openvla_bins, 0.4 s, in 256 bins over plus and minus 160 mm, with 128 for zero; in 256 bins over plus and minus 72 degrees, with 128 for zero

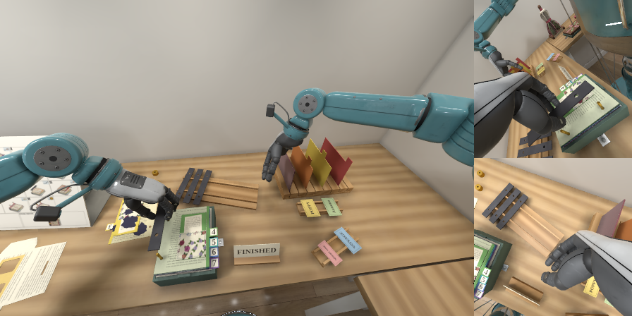R 89 53 490, -34 94 -6, -3 5 100, 13, tips 15 33 124, 21 61 126, 4 61 126. L -187 138 410, 4 75 66, -99 10 -5, 21, tips 15 -28 124, 21 -64 125, 4 -63 125. Base. Head -7 44. Camera 551, 0 -72 -69

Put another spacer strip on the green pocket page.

169 105 143 154 96 102 35 128 128 128 128 128 128 128 128 128 124 154 134 132 126 128 15 128 128 128 128 128 128 128 128 128 128 128 128 128 128
